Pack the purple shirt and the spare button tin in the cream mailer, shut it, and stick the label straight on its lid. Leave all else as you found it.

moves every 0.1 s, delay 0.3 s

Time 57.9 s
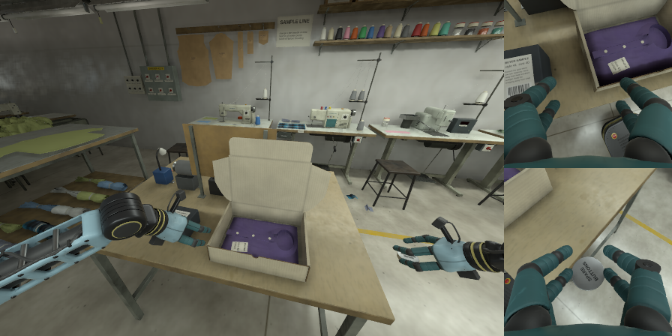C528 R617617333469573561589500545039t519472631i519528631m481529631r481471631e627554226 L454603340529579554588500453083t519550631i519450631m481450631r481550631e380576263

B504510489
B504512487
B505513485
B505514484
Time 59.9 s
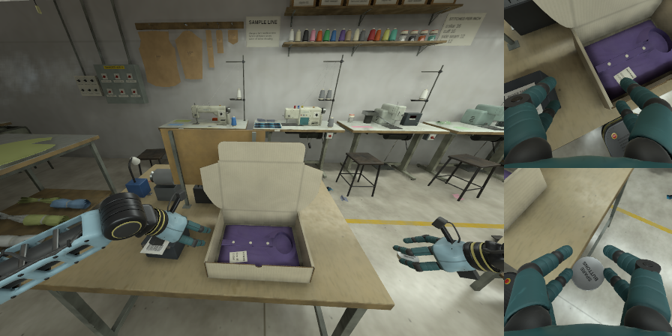C528 R617617333469573561589500545039t519472631i519528631m481529631r481471631e627554226 L454603340529579554588500453083t519550631i519450631m481450631r481550631e380576263

R484495499500498501500 L497486505505503497500t500487500i500511500m500511500r500489500
R468491500501496503500 L494474511509505495500
R455488501501494504500 L493466516511507493500t500488500i500511500m500511500r500489500
R447486502501494505500 L493464518512507493500t500488500i500511500m500511500r500489500
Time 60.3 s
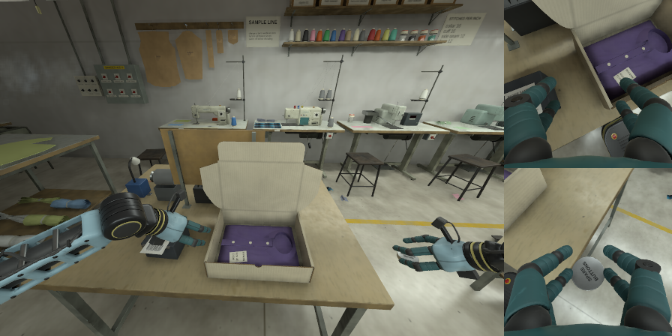C528 R616616333469573561589500546039t519472631i519528631m481529631r481471631e627554226 L454603341529579554588500453082t519549631i519450631m481451631r481549631e380576263

R446486503501495505500 L495464518512508493500t500488500i500511500m500511500r500488500
R448487504501496504500 L496464518513508493500t500488500i500512500m500512500r500488500
R451488505501497503500 L497464518513508492500t500495500i500512500m500512500r500489500
R454488506502498502500 L497465519513508492500t500496500i500506499m500506499r500494499
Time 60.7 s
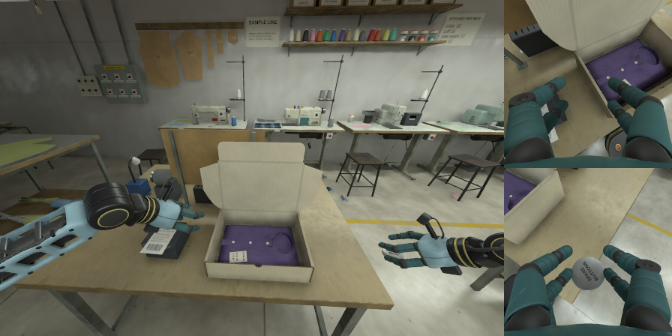C528 R602613333463571560586503550039t519472631i519528631m481529631r481471631e627554226 L452592346538570560584500446051t519531631i519464632m481465632r481535631e378573261

R455489507502499502500 L498465519513508493500t500499500i500502499m500502499r500498499
R456490508502500501500 L499466520512509493500t500493499i500508498m500508498r500491498
R455491509502501501500 L500467520512509493500t500499500i500501500m500501500r500499500
R454492511502502500500 L501468521512510494500t500495498i500509498m500509498r500491498
